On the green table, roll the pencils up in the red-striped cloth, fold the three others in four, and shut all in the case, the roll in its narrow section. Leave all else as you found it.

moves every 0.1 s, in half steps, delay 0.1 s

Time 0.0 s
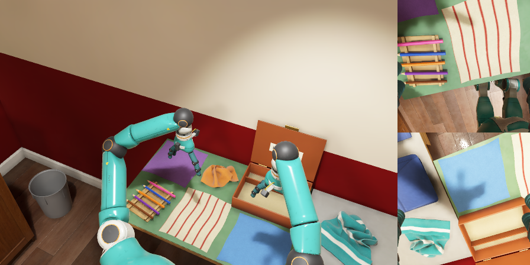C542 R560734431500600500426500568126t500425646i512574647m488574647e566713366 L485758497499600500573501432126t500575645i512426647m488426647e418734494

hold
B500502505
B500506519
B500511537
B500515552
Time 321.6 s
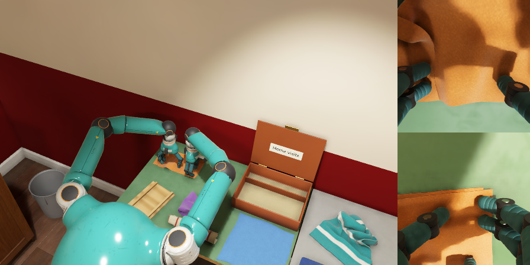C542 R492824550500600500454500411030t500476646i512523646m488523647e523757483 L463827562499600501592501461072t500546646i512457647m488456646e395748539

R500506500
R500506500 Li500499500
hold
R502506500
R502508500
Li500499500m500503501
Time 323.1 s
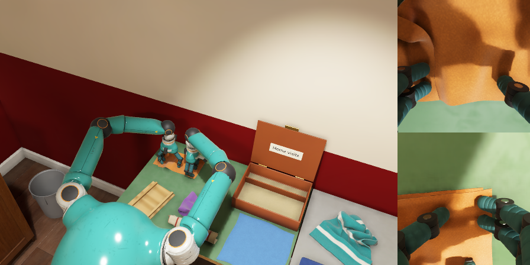C542 R492825550500600500454500411030t500476646i512523647m488522647e523757483 L463827562503600499592497461072t500546646i512456647m488456647e392748540

L498506501495500488500m500503500
L493508503
Rm500502501 L491508504
L488508505i500499500
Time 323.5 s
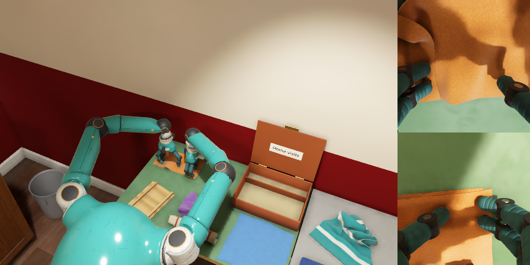C542 R492825550500600500454500411030t500476646i512523646m488523646e523757483 L462826562508600496591491461070t500546646i512457647m488458646e388748540

L486508507499500498500m500499501
L486508507i500497500
Ri500501501 L486508507i500496500m500496501
L486510507m500495501
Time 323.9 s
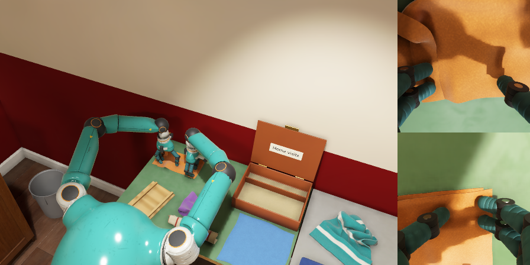C542 R492825550500600500454500411030t500476646i512523646m488523646e523757483 L460826563509599496591490461068t500546646i512459647m488461647e386749541

L486510507i500495500m500493501
L486508507
L484510508i500494500m500491500
Rm500502501 L484510508m500490500
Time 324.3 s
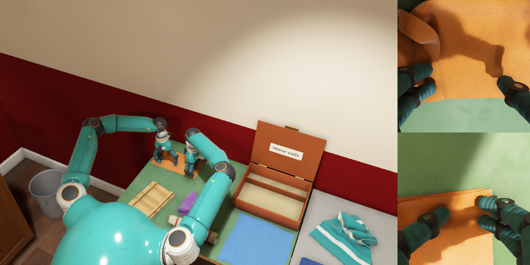C542 R492825550500600500454500411030t500476646i512523646m488523646e523757483 L458826564509599496591490461069t500546646i512457647m488462647e384749541

L484508508i500496500m500487500
L482508508m500485500
R502510500 L482510508i500496500m500485500
Rm500502502 L486510507i500499500m500486500
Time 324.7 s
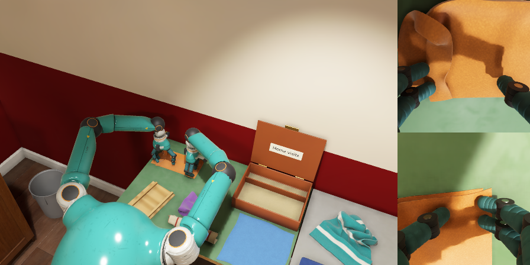C542 R492825550500600500454500411030t500476646i512523646m488523646e523757483 L455826566510599496591490461072t500546646i512454646m488458646e381749541

L486508507i500499500m500491500
Ri500501501 L484508508
L486508507i500499500
R502510500 Li500500501m500493500
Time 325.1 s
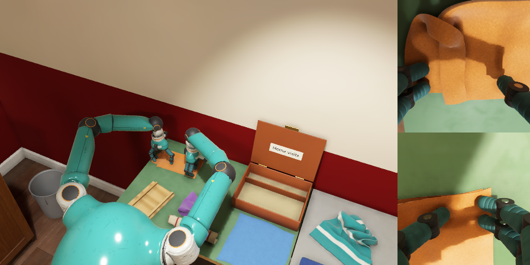C542 R492825550500600500454500411030t500476646i512523647m488523647e523757483 L453826567510599496591490461073t500546646i512455646m488455646e380749541

Ri500501501m500501501
L495508503
Rm500501500
L497504503500500502500i500499500m500493501
L497494503501500504500
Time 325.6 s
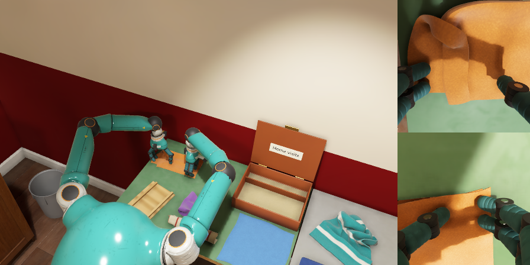C542 R492825550500600500454500411030t500476646i512523647m488523647e522757483 L452826567509600496591491461073t500546646i512457647m488453647e380749541

L500482508504500509500m500496501
L504472517507500514500m500502500
Ri500501500 L508476529508500518500i500501500m500506500
R502508500 L509490541508500520500m500507500
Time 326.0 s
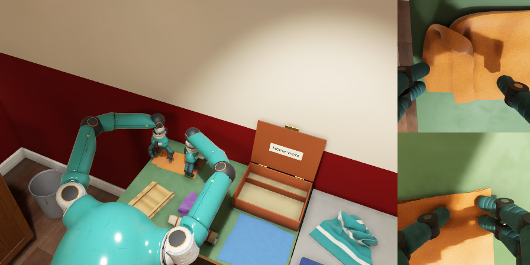C542 R492825550500600500454500411030t500476646i512523647m488523647e522757483 L452822571499600501592501461075t500545646i512456647m488451647e386747540

Rm500501500 L507506539508500516500
R502510499 L502522525506500510500
L499526514
L498524508
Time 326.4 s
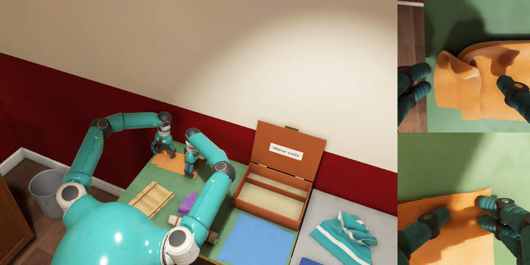C542 R492825550500600500454500411030t500476646i512523646m488523646e523757483 L453825577491599504591510461072t500545646i512456647m488456647e393750540

R502508500 L497516503
L495506503
L488504505
R502510500 L482504508
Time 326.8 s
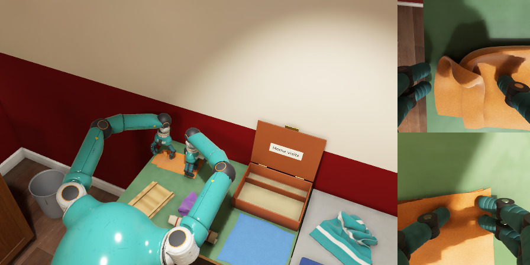C542 R492825550500600500454500411030t500476646i512523646m488523646e522757483 L451826578491600505591510461073t500547646i512456647m488456647e392750540

L477504509t500498499m500500499
L475504511
Rt500499500m500500501 L475504511
R502510499500500500500 L475502511t500496500
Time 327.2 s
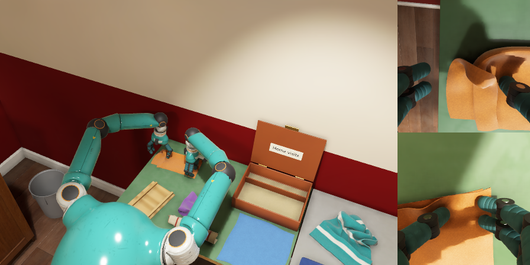C542 R492825550500600500454500411030t500476645i512523646m488523646e522757483 L446826580491600505591510460073t500547645i512456647m488456647e388750541

L475502509
L476502505
L477502503t500497500
L479502503
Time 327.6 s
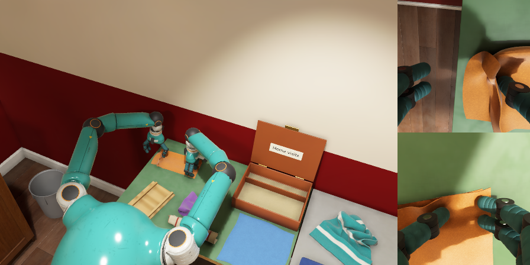C542 R492825550499600500454500411030t500476645i512523646m488523647e523757483 L441826581491600504591510461072t500546645i512456647m488456646e384750541

L483502504t500497501e490490498
Ri500502501 L489502502e494494499
L493502503e498496500
L496504501t500497500
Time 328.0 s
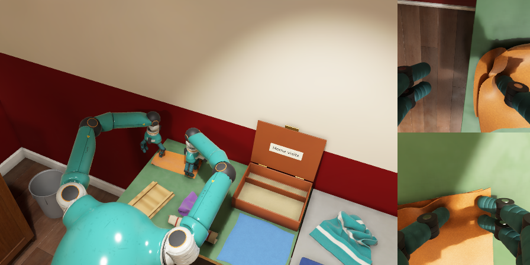C542 R492825550499600500454500411030t500476645i512523646m488523647e523757483 L439826581491600504591510461072t500545646i512456647m488456646e382748541

hold
hold
hold
L495504497
L492502492
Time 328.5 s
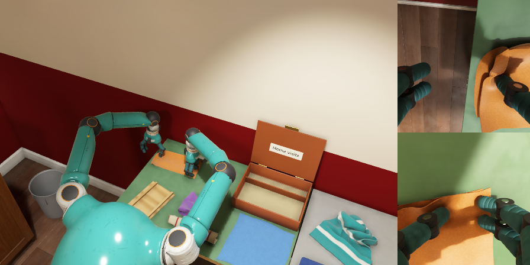C542 R492825550499600500454500411030t500476645i512523647m488523647e523757483 L438826581492600504591509461071t500545646i512456647m488456646e381748541

Rm500501500 L487502487
L485502484t500498500
L484502482
L484502480
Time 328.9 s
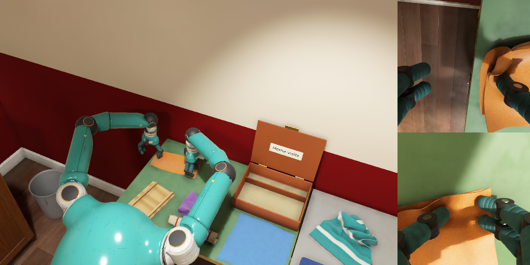C542 R492825550499600500454500411030t500476645i512523647m488523646e523757483 L435826577491600505591510461071t500545646i512456647m488456646e377746540

L487502478
L489502479
L489502479
L490502481
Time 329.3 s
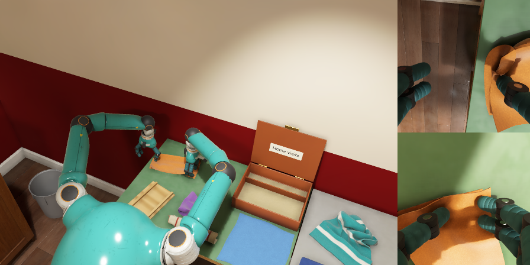C542 R492825550500600500454500411030t500476645i512523647m488523646e523757483 L432826572491600505591510461071t500545646i512456647m488456646e372745540

Rm500501501 L493502486
L494502492
Ri500503501
L498504500
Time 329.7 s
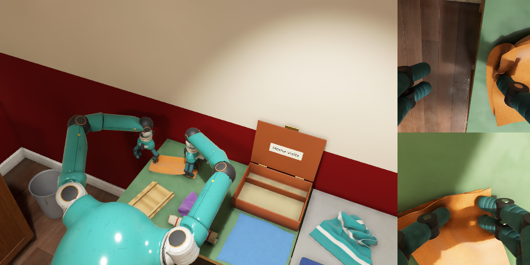C542 R492825550499600500454500411030t500476645i512523647m488523647e523757483 L431826570491600505592510461072t500545646i512456647m488456646e371744539

Rt500499501
hold
R502508500 L500500500t500495500i500504500m500504500
R502492500 L498488500498500500500t500488500i500512500m500512500
R504474499 L500474498499502498500m500512500
R512450491i500501500 L514458495497502493500t500488500i500512500m500512500
R523438479i500498499m500499499 L527448490497502493500t500492500
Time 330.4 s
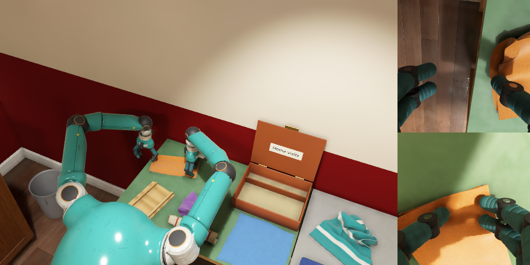C542 R492821550500600500454500411032t500475646i512525647m488524647e524754482 L431823570493600503591508460052t500535646i512466647m488466646e369743539

R539444466t500500499e539462464 L545452490497502495500t500495499i500504499m500504500
R549454456e547464456 L562462490497502495500t500497500i500503500m500503500
R554460453 L568468489t500496500i500505500m500505500
R555460451 L568468491499502498500t500494499i500504499m500504499
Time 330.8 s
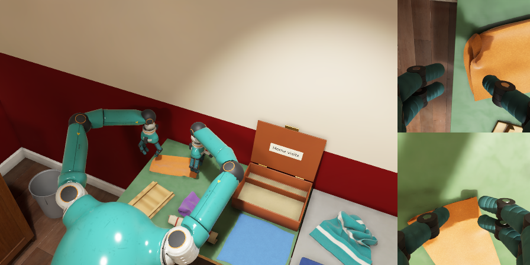C542 R501809542500600500454500411030t500476645i512524647m488523646e534747473 L442813567497600501591503459040t500529645i512472647m488471647e377741538

R555460451 L566468491499502498500t500497500i500503500m500503500e559488493
R555460451 L566468489499502498500t500495499i500504499m500504499
R553460451e537478447 L566468491499502498500t500491498i500508499m500507499
R551462448e536480443 L559474493499502496500t500501500i500500501m500500501
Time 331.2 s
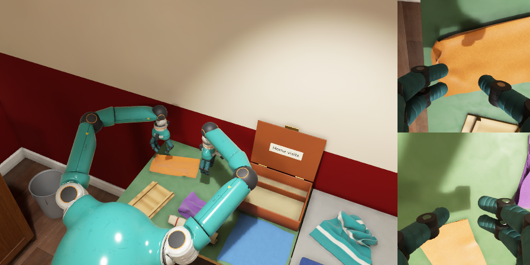C542 R513801531500600500454500411030t500475645i512523646m488523646e543743461 L457806565498600500591502458030t500523645i512477646m488476646e390739537

R548468444505500497500e538482433 L544482496t500504501i500498501m500498501
R546474437510500494500 L531490497m500497501
R543474432512500495500 L525494498
R540476434512500495500 L519498498
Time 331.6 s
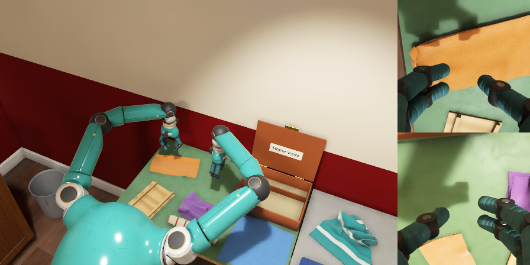C542 R524794518502600506454506411030t500475645i512523646m488523646e552740444 L466802565500600500590500457031t500525645i512476647m488476647e397739535

R536480436512500495500 L515500499
R532484444510500494500 L512502501
R524486458507500496500 L510502502
R517490473505500497500 L508500502
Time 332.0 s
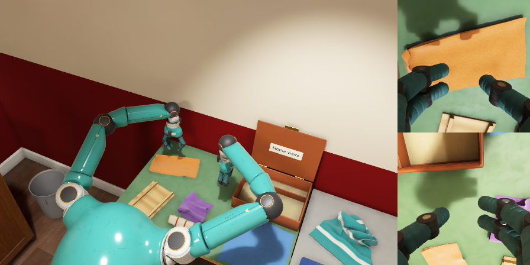C542 R531790505507599514454516412030t500475645i512523646m488523646e558741428 L469802564500600500590500457032t500525645i512476647m488476647e400740535

R508496485
hold
R500500500
hold
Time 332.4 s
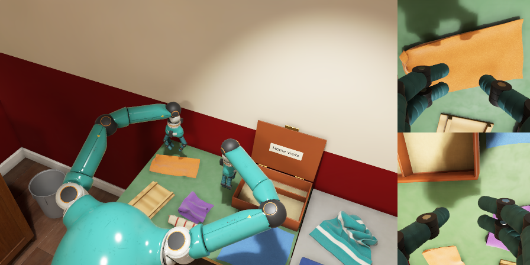C542 R533789503507598516455518413030t500475645i512523646m488523646e558741426 L470802565500600500590500457032t500526645i512476647m488476647e401740535

L500502500
L499514498500496500500
L497528497500490500500
L495542497500486500500
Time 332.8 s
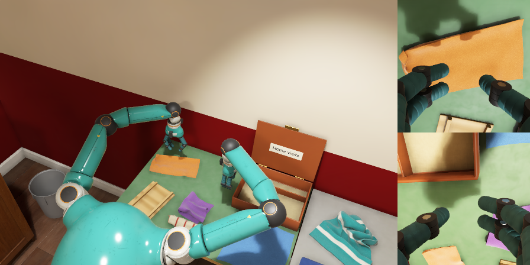C542 R533789503507598516455517413030t500475645i512523646m488523646e558741426 L470804564500600500591500459032t500526645i512476647m488476647e400741535

L493552494500482500500
L492558492500480500500
L492560492500480500500
L494556492500482500500
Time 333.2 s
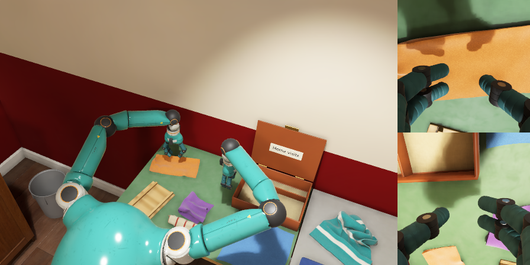C542 R533789503507598516455517413030t500475645i512523646m488523646e558741426 L468816563500600500596500472032t500526645i512476647m488476647e399745537

L495550495500484500500
L497538495500488500500e500508502
L497524497500492500500e502502500
L499512498
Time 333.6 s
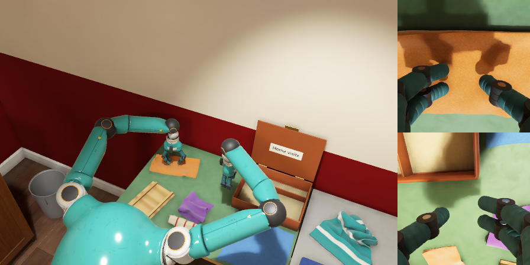C542 R533789503507598516455517413030t500475645i512523646m488523646e558741426 L467825562500600500598500482032t500526645i512476647m488476647e399747538

hold
hold
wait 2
L500504500
L500508500
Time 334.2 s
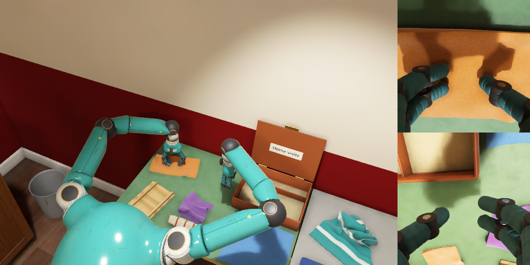C542 R533789503507598516455517413030t500475645i512523646m488523646e558741426 L467826561500600500599500483032t500526645i512476647m488476647e399747538

L500510500
L500508500
L500510500i500499500
hold
hold
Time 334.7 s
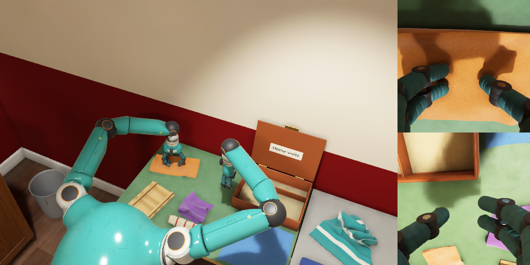C542 R533789503507598516455517413030t500475645i512523646m488523646e558741426 L467827561500600501599500483032t500525645i512476646m488476646e399748538

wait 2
Lt500495500i500504500m500504500
hold
Li500504500m500504500
Lt500495500i500504500m500504500
Lt500495500i500504500m500504500
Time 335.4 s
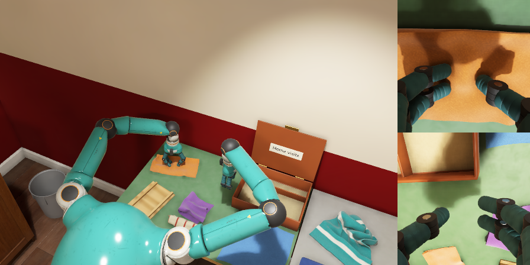C542 R533789503507598516455517413030t500475645i512523646m488523646e558741426 L467827561500600501599500483024t500521645i512479646m488479646e399748538

Li500504500
Lt500495500i500504500m500504500
Lt500495500i500504500
Lt500495500i500504500m500504500
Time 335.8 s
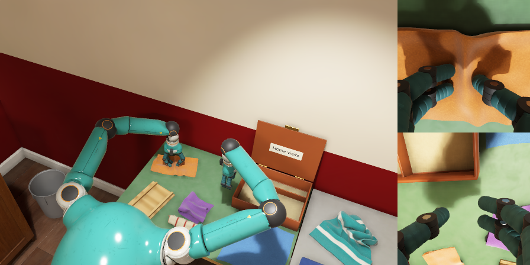C542 R533789503507598516455517413030t500475645i512523646m488523646e558741426 L467827561500600500599500483016t500516645i512484646m488482646e399748538

Lt500495500i500504500m500504500
Lt500495500i500504500
Lt500495500i500504500m500504500
Lt500495500i500504500m500504500
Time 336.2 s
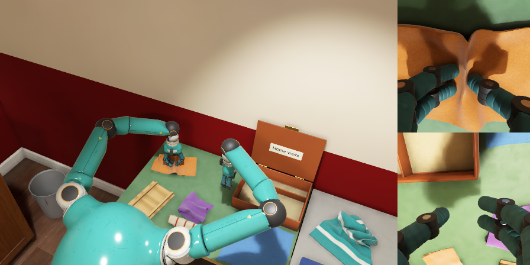C542 R533789503507598516455517413030t500475645i512523646m488523646e558741426 L467827561500600500599500483007t500512645i512488646m488486646e399748538

Lt500495500i500504500
Lt500497500i500504500m500504500
Lt500501500i500505500m500504500
Li500505500m500505500
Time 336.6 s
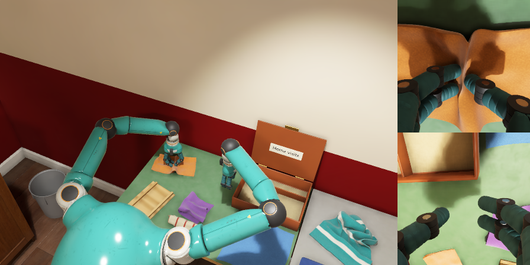C542 R533789503507598516455517413030t500475645i512523646m488523646e558741426 L467827561500600500599500483003t500510646i512490647m488488646e399748538

L498510501i500506499m500505500
Li500506500m500505500
Lt500499500i500506500m500505500
Li500506500m500506500
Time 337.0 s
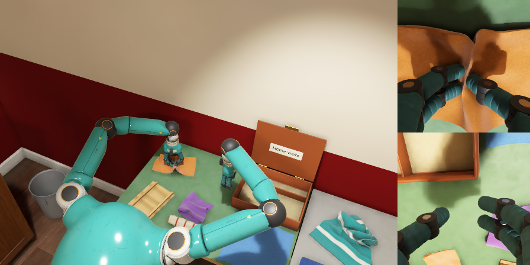C542 R533789503507598516455517413030t500475645i512523646m488523646e558741426 L467827562500600501599500483001t500511646i512494647m488492647e399748538

L500508500i500501499m500506499
Li500500499m500507499
Lt500495498i500505498m500504498
Lt500489495i500511496m500508496
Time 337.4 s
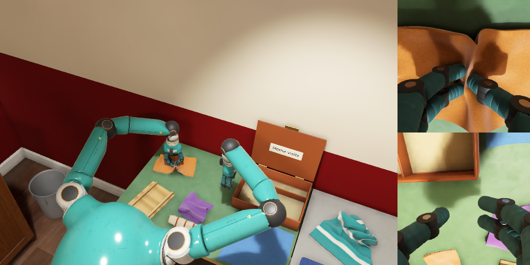C542 R533789503507598516455517413030t500475645i512523646m488523646e558741426 L467827562500600500599500483000t500512646i512494647m488494647e399748538

Lt500483491i500516493m500513493
Lt500481491i500517492m500514493
hold
hold
L498510500
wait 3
L498508500
hold
hold
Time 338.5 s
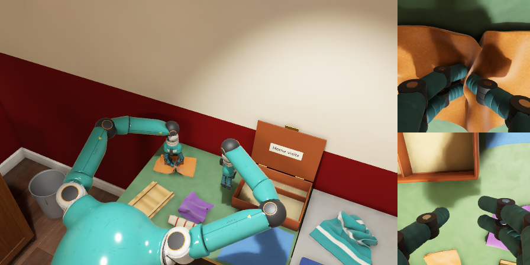C542 R533789503507598516455517413030t500475645i512523646m488523646e558741426 L467827561500600501599500483000t500511646i512496647m488495647e399748538

hold
hold
L498510500
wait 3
R506500493 L498494500
R510498484 L498476500
R515496473 L502452500500504500500
R521494464 L504436499500506500500
R524494458 L510428494500506500500
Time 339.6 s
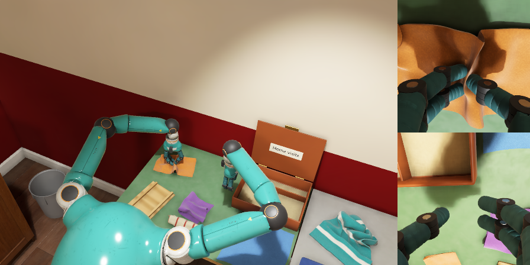C542 R535788499507598516455517413030t500475645i512523646m488523646e560742420 L467820562500600500598500481000t500511646i512496647m488495647e398744537

R525494457 L516430493500506500500
R527496457 L525432489500508500500
R527496455 L530436487498510500500
R528496453 L534438485498510500500
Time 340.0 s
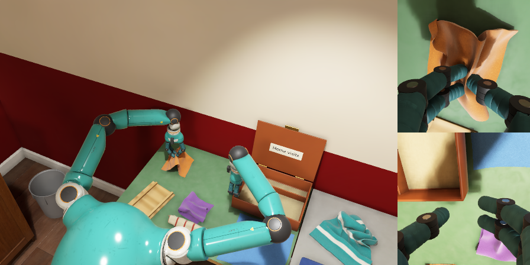C542 R541787489507598516455518413030t500475645i512523646m488523646e560744409 L471805560500600500597500476000t500511646i512496647m488495647e401739534

R527496455 L539442484500510500500
R523496462 L548452479500508500500
R518498467 L555468474500508500500e557488468
R514500475 L562482472500508500500e566498466
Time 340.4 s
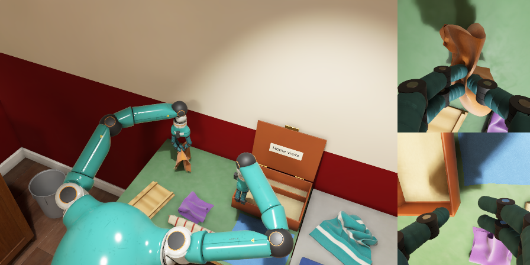C542 R546786480507598516455518413030t500475645i512523646m488523646e560746399 L481794556500600500595500470000t500511646i512496647m488495647e412736529

R511498480 L565492470502506500500
R510498484 L565498468500506500500
R510498484 L565498470500506500500
R510498484 L564500472500506500500
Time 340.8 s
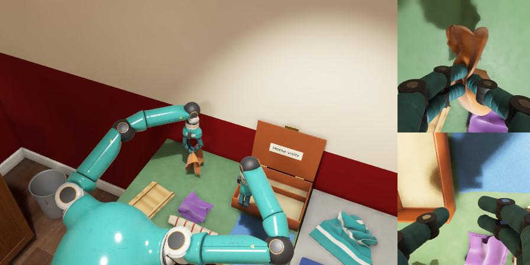C542 R549786476507598516455517413030t500475645i512523646m488523646e560747395 L495792549500600500594500465000t500511646i512496647m488495647e427740520

R508498485 L562500472500506500500
R507498487 L551500475
R505500489 L529500482500502500500e565542435
R504500491 L510500492e526520469
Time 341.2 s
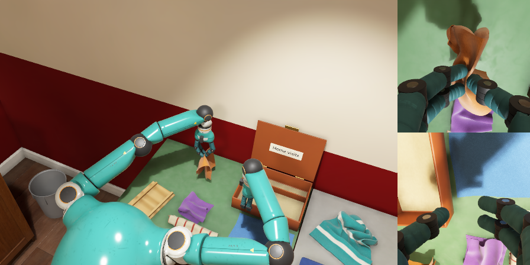C542 R551786472507598516455517413030t500475645i512523646m488523646e559748392 L507792543500600499592500461000t500511646i512496647m488495647e444749506

R504498493
hold
R500500498
hold
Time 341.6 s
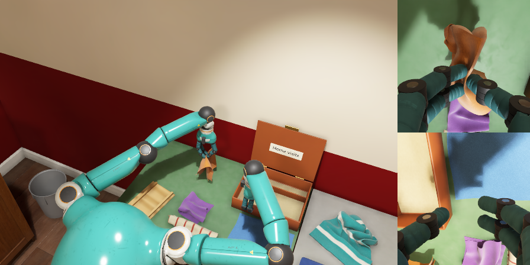C542 R551785471507598516455517413030t500475645i512523646m488523646e559748391 L507791543500600500592500461000t500511646i512496647m488495647e445750505

R500500500
hold
hold
hold
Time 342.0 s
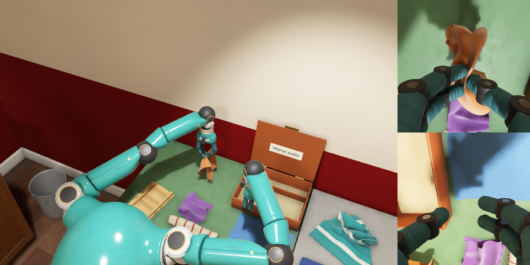C542 R551785471507598516455517413030t500475645i512523646m488523646e559748391 L507791543500600500592500461000t500511646i512496647m488495647e445750505

hold
hold
hold
hold
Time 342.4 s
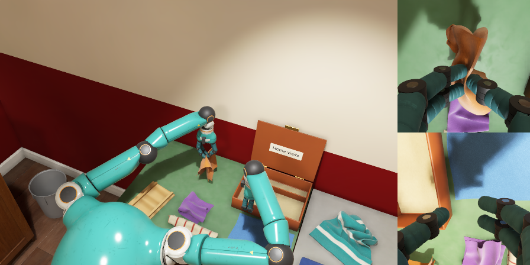C542 R551785471507598516455517413030t500475645i512523646m488523646e559748391 L507791543500600500592500461000t500511646i512496647m488495647e445750505

hold
hold
hold
hold
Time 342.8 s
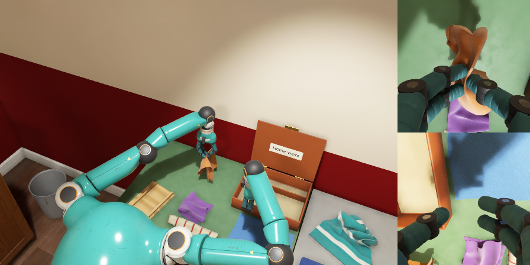C542 R551785471507598516455517413030t500475645i512523646m488523646e559748391 L507791543500600500592500461000t500511646i512496647m488495647e445750505

hold
hold
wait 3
L497506505499502498500e467478535
L490510506497502493500e434460571
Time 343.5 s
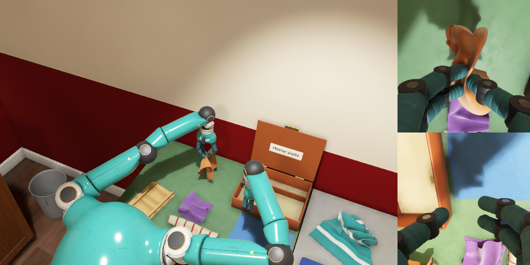C542 R551785471507598516455517413030t500475645i512523646m488523646e559748391 L508792543500600500592499461000t500511646i512496647m488495647e443748508

L484512507498502491500e432470570
L482514506496502489500
L473526512492504484500
L460536519489506477500
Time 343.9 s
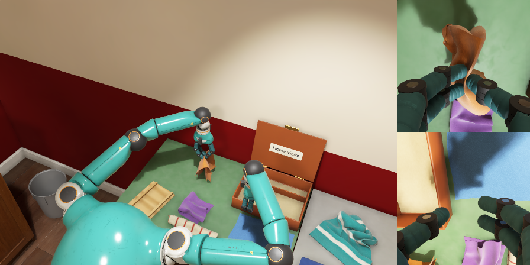C542 R551786471507598516455517413030t500475645i512523646m488523646e559749391 L504795544507600497591492459000t500511646i512496647m488495647e427743522

L449542523489504477500
L445544524491502479500
L445544524491500479500
L445544526491500479500
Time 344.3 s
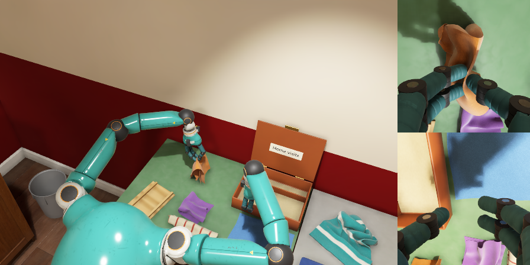C542 R551785471507598516455517413030t500475645i512523646m488523646e559749391 L494804549523597489587474458000t500511646i512496647m488495646e405747536

L444544528492500484500
L446544528493500488500
L446544526495500488500
L446542526494500490500e438524512
